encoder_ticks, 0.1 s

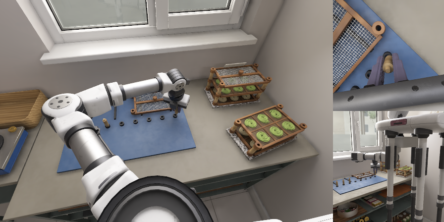R joints -40 90 97 112 101 74 140, 716 -151 827, 17 -12 -98, -55 -83 0, 17. Torso joints 614. Base. Head -10 50. Camera 245 -13 1401, 63 -11 -77, -18 -98 0
1591,3067,3153,3328,3192,2895,3637,17,614,0,0,2048,1933,2621

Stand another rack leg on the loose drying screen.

1629,3079,3130,3336,3178,2916,3605,12,611,0,0,2048,1934,2621
